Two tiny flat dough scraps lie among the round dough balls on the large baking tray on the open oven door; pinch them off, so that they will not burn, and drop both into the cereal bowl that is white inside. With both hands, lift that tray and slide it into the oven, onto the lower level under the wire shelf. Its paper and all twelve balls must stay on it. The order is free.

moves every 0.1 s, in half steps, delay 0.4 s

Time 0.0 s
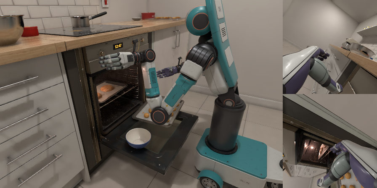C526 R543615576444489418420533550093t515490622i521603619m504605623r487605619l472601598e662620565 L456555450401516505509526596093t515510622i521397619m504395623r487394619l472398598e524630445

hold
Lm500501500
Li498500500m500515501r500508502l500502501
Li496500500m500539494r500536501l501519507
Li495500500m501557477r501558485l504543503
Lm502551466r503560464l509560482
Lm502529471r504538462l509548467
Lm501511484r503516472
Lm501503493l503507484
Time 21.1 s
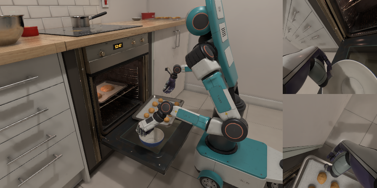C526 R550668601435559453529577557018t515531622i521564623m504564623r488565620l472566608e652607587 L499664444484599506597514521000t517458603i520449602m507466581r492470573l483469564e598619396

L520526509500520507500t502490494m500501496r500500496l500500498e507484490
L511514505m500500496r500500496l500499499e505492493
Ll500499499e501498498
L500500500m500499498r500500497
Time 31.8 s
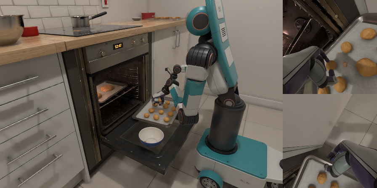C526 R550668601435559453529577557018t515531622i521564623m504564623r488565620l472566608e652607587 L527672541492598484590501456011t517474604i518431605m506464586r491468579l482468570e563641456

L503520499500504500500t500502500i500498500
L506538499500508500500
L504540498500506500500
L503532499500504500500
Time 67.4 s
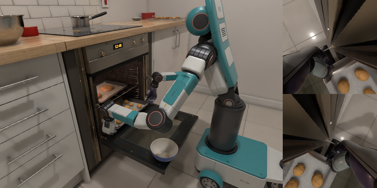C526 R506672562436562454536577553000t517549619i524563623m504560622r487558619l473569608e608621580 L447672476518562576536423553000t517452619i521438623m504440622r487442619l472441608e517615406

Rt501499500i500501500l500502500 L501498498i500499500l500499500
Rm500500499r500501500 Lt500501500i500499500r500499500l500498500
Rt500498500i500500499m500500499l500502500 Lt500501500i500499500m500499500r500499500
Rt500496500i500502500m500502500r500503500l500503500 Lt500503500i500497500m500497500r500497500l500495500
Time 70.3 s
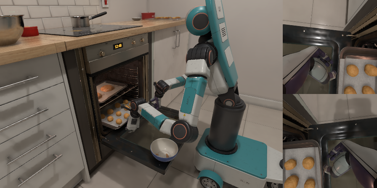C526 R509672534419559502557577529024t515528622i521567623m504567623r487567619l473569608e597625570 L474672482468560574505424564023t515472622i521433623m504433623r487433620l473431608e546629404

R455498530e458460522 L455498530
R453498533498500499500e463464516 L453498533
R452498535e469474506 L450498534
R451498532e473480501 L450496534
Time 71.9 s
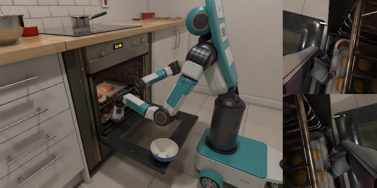C526 R472673551420560509560577523024t515528622i522568623m504567623r487567619l473569608e565606569 L445673510461560570499424565024t515472622i521432623m504433623r487433620l473431608e528633445

R567482466500494500500 L553488454499504502500e538512441
R574470473500490500500i500502500 L552480446497510501500i500498500
R580452482500484500500i500503501 L551466436493518503500i501496500
R586440491501480498500t500499500i500504501m500501500r500501500l500501500 L549456429491522503500
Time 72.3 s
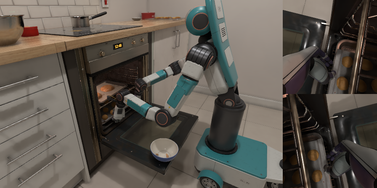C526 R474672549420560509560577523023t515528622i521566623m504567623r487567619l473569608e567606570 L447672509461560570499424564023t515472622i521433623m504433623r487433620l473431608e530633443

R589438505503476495500 L546452422491524503500e516482409
R590442518504476491500t500498500m500501500r500502500 L544456418491526503500e515474404
R590448535505478486500t500495500i500504500m500504500r500505500l500503500 L545464417488530504500e521466403
R587454550507478483500t500499500i500501500m500501500r500501500l500501500 L544472414488532504500e528458403
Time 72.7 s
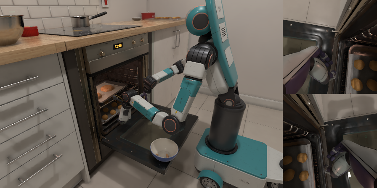C526 R493664543420560502557577528024t515528622i521566623m504567623r487567619l473569608e577607579 L460667495466562571507426567023t515472622i521434623m504433623r487433620l473431608e538635429

R583460559508480481500t500497500i500504500m500504500r500503500l500503500 L544478411488532504500e535450400
R578466563509480480500t500499500i500501500m500501500r501500500l500501500 L543484408487530505500e540444403
R567472558508484481500t500496500i500504500m500504500r500504500l500504500 L542490410487532505500
R552478545506488485500t500493500i500506500m500506500r500507500l500507499 L541494412488532504500
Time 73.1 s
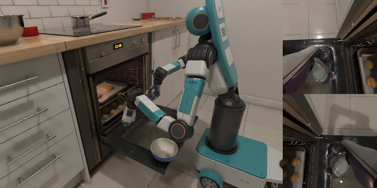C526 R513652548425566490557571541030t515525622i521570623m504570623r487571619l473572608e590600593 L471658478479567572523432570024t515472622i521433623m504433623r487433620l473431608e543630408

R529486525t500490500i500509500m500509500r500510500l500510498 L539496411488532504500
R510494510502498497500t500491500i500508500m500508500r500508500l500508498 L541496409487532505500
L541496409487532505500
L541496412487532505500
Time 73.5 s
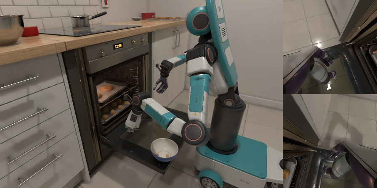C526 R529646560436576485560561553035t515523622i521573623m504573623r488573619l473575608e603590603 L481655457494573568542440568024t515472622i521433623m504433623r487433620l473431608e552618387

L546500412487530505500
L550504413489528505500r500499500l500499500e575432472
L557512420491526503500e577436480
L561518428491522503500e574442490
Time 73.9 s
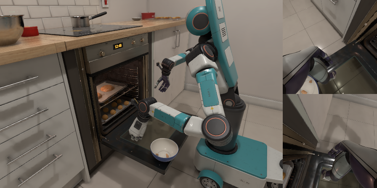C526 R531645562439577485560558555054t514513622i521582623m504582623r487582619l473584606e607587605 L490655437507579560560448561024t515472622i521433623m504433623r487433620l473431608e565603373

L557520442493516503500
L547518457494512501500
L526512476
hold
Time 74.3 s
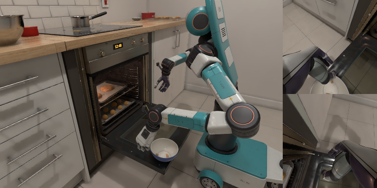C526 R531645562439578485560558554054t515513622i521582623m504582623r487583619l473584606e606588605 L502657419516584551574455551024t515472622i521433623m504433623r487432620l473430608e582589367

hold
hold
hold
L501520503
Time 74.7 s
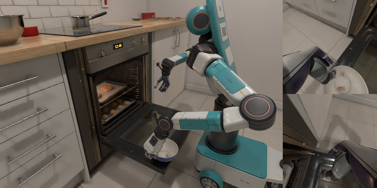C526 R531645562439577485560558555054t515513622i521582623m504582623r487583619l473584606e607587605 L510660411519586547578458547024t515472622i521433623m504433623r487432620l473430608e592581367

L501540506
L503542507
L507536505
L507534505
L505530503
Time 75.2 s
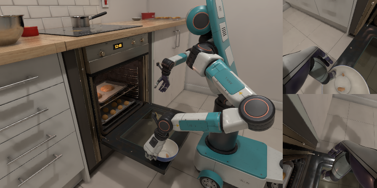C526 R531645562439577485560558555054t515513622i521582623m504582623r487583619l473584606e607587605 L510663411519586547577457547024t515472622i521433623m504433623r487432620l473430608e592582367

L502516501
hold
hold
Lt500499500m500502500r500503500l500496500
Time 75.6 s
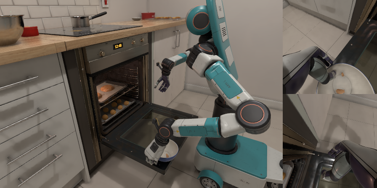C526 R531645562439577485560558555054t515513622i521582623m504582623r487583619l473584606e607587605 L511671413519586547577457547024t515472622i521433623m504433623r487432620l473430608e592588369

Lt500496500i500503500m500505500r500506500l500499500
Lr500506500
Lt500496500i500503500m500505500r500507500
Lt500497500i500503500m500505500r500507500
Lt500497500i500503500m500505500r500507500
Lt500497500i500504499m500503500r500507499l500496500
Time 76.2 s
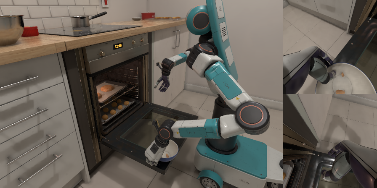C526 R531645562439577485560558555054t515513622i521582623m504582623r487583619l473584606e607587605 L511673413519586547577457547021t515471622i521434623m504435623r487435620l473428608e592589370

Lt500497500i500504499m500500499
Lt500497500
Lt500497500i500499500r501501500
Lt500501500i500499500
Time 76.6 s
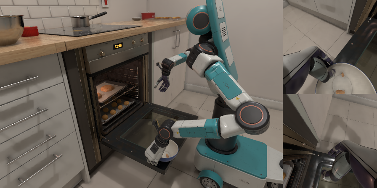C526 R531645562439577485560558555054t515513622i521582623m504582623r487583619l473584606e607587605 L511672413519586547577457547013t515467622i521437623m504440623r487442620l473429608e592589370

Lm500499500
hold
Li500499500
Lt501487495i500501500m501503499r500496499
Lt503472487i499510497m501508497l500501500
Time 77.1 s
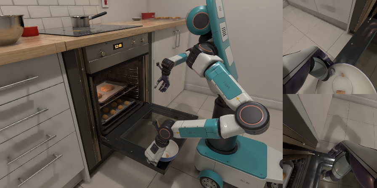C526 R531645562439577485560558555054t515513622i521582623m504582623r487583619l473584606e607587605 L512673413519586547577457547009t515464622i521440622m504440622r488445620l472426608e592589370

Lt505466481i499515495m501510496
Lt504476487i499512496m500509496r500502499
Li499513496m500511496r500504499l500502500
Lm500511495l500503500
Lt504473484i500516494m501512494l500503500
Lt505470481i500519493m501513494r501504499l500503500
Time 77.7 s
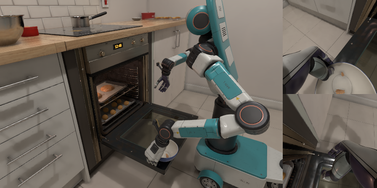C526 R531645562439577485560558555054t515513622i521582623m504582623r487583619l473584606e607587605 L512673413519586547577457547004t515458620i521440622m504439623r488442619l472426608e592589370

Lt506467478i499521492m501514494l500504500
L500496500500500500500i498519493
L499482502i499520492r500502499l500503500
L494466508m502513493r500499500l501502500
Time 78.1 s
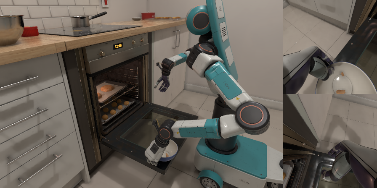C526 R531645562439577485560558555054t515513622i521582623m504582623r487583619l473584606e607587605 L511673413519586547578458547003t515458620i521440622m503440622r487444619l472429608e592589370

L479470524t504470481i498520493m502512494
L461484539t503475485i497514495m501510495r500501500l500501500e456524497
L448492551r500503499l500501500e435536499
L443494558t507471483i500516494m501511495e425544507
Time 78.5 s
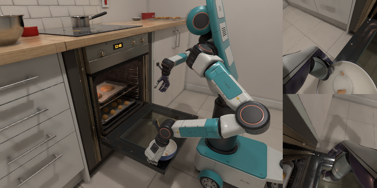C526 R531645562439577485560558555054t515513622i521582623m504582623r487583619l473584606e607587605 L511671413518586547578458547003t516458620i522440622m503441623r488445619l472433608e592588370

L441496561t508467479i499517493m501512494l500502500e423544510
L442498560t508466477i498519492m501513493e420540513
L447498556t508464476i498521492m501515493r500504498l500502500
L452500549l500502500
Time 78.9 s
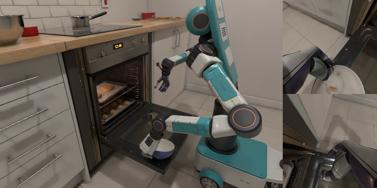C526 R531645562439578485560558555054t515513622i521582623m504582623r487583619l473584606e606587605 L504667421518586547578458547003t513459620i521442622m503441622r488443619l473435608e584593370

L463506536
L478512521t508466477i496516493m502516492l500502500
L490520510
L498524503
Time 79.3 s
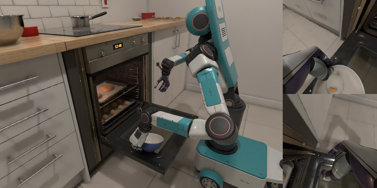C526 R531645562439578485560558555054t515513622i521582623m504582623r487583619l473584606e606587605 L491667434519586547578458547002t513459620i519441622m503442622r488445619l472437608e567602373

L502518501t508467478i494516493l500502500
Li494518492m505516492r501502500
hold
Lt506469479i495521491m504518491l501503500
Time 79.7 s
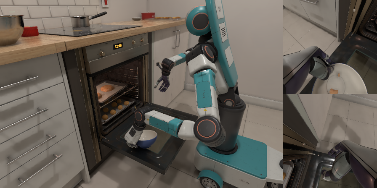C526 R531645562439577485560558555054t515513622i521582623m504582623r487583619l473584606e606587605 L485670439519586547578458547000t515456620i526446621m501442622r487445618l472439608e560606376

Lt507470480i499520492r500502499
hold
L501500498502500501500
L503500499505500506500
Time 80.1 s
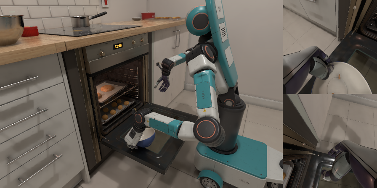C526 R531645562439577485560558555054t515513622i521582623m504582623r487583619l473584606e606587605 L485672439518586547578458547000t515455619i521443622m504440624r488447618l472441608e560607377

L504500501509500511500i502519493m504520489l500501500
L506500499513502513500
L506500499515502517500i500521492l500501500
L506502499516500519500
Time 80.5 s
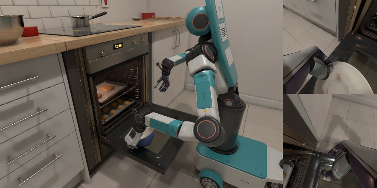C526 R531645562439577485560558555054t515513622i521582623m504582623r487583619l473584606e606587605 L485672439518586548578458547000t513455619i518443621m501441623r488448617l473443607e561608377

L507502500518498520500
L506504499516498519500e541498504
L506506499515500517500
L504506501513500513500
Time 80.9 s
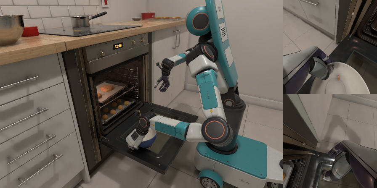C526 R531645562439577485560558555054t515513622i521582623m504582623r487583619l473584606e606587605 L486672439510583556582462542000t515455619i524444622m503441623r488447618l473444607e569608377

L504504501509498508500
hold
Lt508469480r501503499
L501502503500500500500
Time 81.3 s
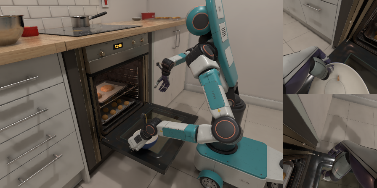C526 R531645562439577485560558555054t515513622i521582623m504582623r487583619l473584606e606587605 L487673439499576565587469538000t515456619i522444621m503441623r488447618l473445607e578607377

hold
hold
L495500504
L491500506t506476486i498514494m502515492
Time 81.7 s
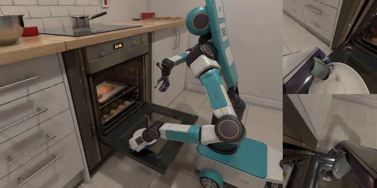C526 R531645562439577485560558555054t515513622i521582623m504582623r487583619l473584606e606587605 L487673439495573568588471537000t515456620i522444621m503441623r488447618l473445607e580607377

Lt502491497i499505499m501505498r500501500
Lt500501500i500499500m499500500r500499500
Lm499499500l500499500
Lt500500499i500499500r500499500l500498500
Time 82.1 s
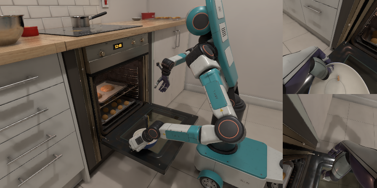C526 R531645562439577485560558555054t515513622i521582623m504582623r487583619l473584606e606587605 L487673440495573568588471537000t515456620i522444621m503441623r488447618l473445607e580607377

L500500500t500500499i500499500m500499499r500498500
Lt500501499i500497500m500498499r500497500l500497500
Lt500504500i500493501m501495499r500495500l501497500
Lt500506501i499493501m501496500r500495501
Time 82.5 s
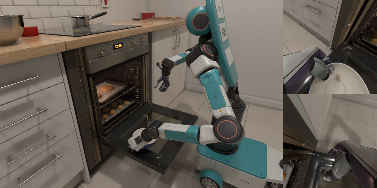C526 R531645562439577485560558555054t515513622i521582623m504582623r487583619l473584606e606587605 L486673440495573568588471537002t515459620i523444622m502440624r488446618l473445607e579607378

Lt500505502i499494501m501499500l500496500
Li498500500m501502500r499498501l499496500
Li499502500m501503500
Lm500503500
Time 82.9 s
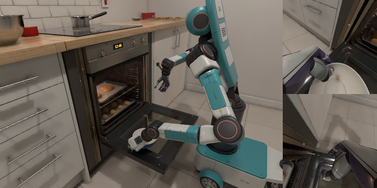C526 R531645562439577485560558555054t515513622i521582623m504582623r487583619l473584606e606587605 L486673440495573568588471537008t515461620i523439622m503436623r488442618l474441608e579607378

L500498500r500499500
Lt501503500i500498500m500498500r500496500l500497500
hold
Lt500503500
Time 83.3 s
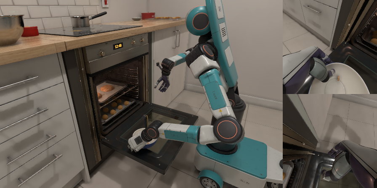C526 R531645562439577485560558555054t515513622i521582623m504582623r487583619l473584606e606587605 L486673440495573568588471537013t514465622i521437623m504437623r488439619l473437608e579608378

hold
Lt500503500i500498500m500498500r500498500l500498500
Lt500504500i500497500m500496500r500497500l500496500
Lm500497500r500497500
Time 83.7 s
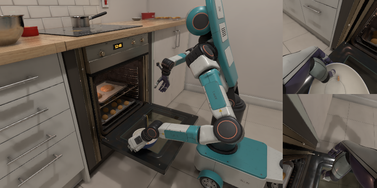C526 R531645562439577485560558555054t515513622i521582623m504582623r487583619l473584606e606587605 L486673440495573568588471537017t515468622i521436623m504436623r487435619l473434608e579608378

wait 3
L494478498t500503500i500497500m500497500r500497500l500498500
L489458495t500502500m500498500r500498500
L486450495t500505500i500494500m500495500r500495500l500495500
L484448491498500499500t500502500i500498500m500498500r500498500l500498500
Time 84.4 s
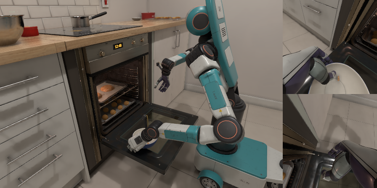C526 R531645562439577485560558555054t515513622i521582623m504582623r487583619l473584606e606587605 L486673440495573568588471537024t515472622i521433623m504433623r487432619l473430608e579608378

L476440486496500495500t500505500i500496500m500495500r500496500l500495500
L468432480494500491500t500502500i500499500m500498500r500498500l500498500
L463428477494500488500t500505500i500495500m500495500r500495500l500495499
L461428476494500488500t500502500i500498500m500499500r500498500l500499500e437448471
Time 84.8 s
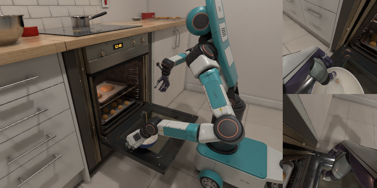C526 R531645562439577485560558555054t515513622i521582623m504582623r487583619l473584606e606587605 L484665440495573568588471537030t515475622i521430623m504430623r487429619l473428608e578605375

L466438479494502491500t500505500i500495500m500496500r500496500l500496499
L476454486495502494500t500505500i500496500m500496500r500496500l500496499
L487476494m500496500
L497492498498500499500
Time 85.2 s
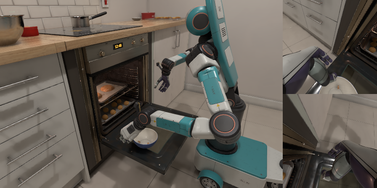C526 R531645562439577485560558555054t515513622i521582623m504582623r487583619l473584606e606587605 L478651435499576565586467539038t515479622i521426623m504426623r487425619l472423607e569597370

hold
hold
L500500500
hold
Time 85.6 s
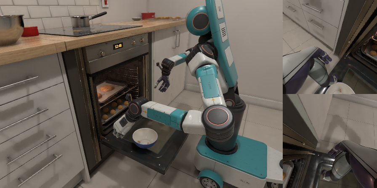C526 R531645562439577485560558555054t515513622i521582623m504582623r487583619l473584606e606587605 L472641432504578563585464539048t514484622i521421623m504421623r487420619l472419606e561590366

L498500499
hold
hold
L500500500
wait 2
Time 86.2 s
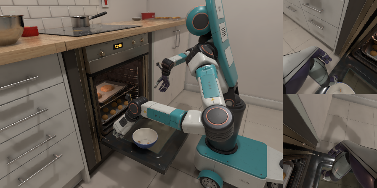C526 R531645562439577485560558555054t515513622i521582623m504582623r487583619l473584606e606587605 L472641432504578562584464540049t515485622i521421623m504420623r487420619l472418606e561590366

hold
hold
hold
hold
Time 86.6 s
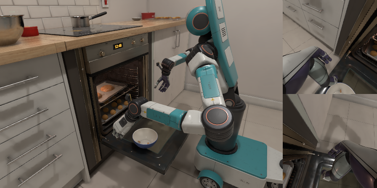C526 R531645562439577485560558555054t515513622i521582623m504582623r487583619l473584606e606587605 L472642432504578562584464540049t515485622i521421623m504420623r487420619l472418606e561590366

hold
hold
hold
hold
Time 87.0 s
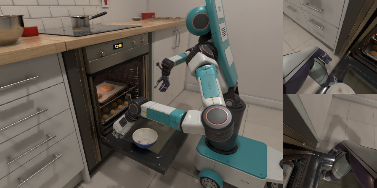C526 R531645562439577485560558555054t515513622i521582623m504582623r487583619l473584606e606587605 L472642432504578562584464540049t515485622i521421623m504420623r487420619l472418606e560590366

done
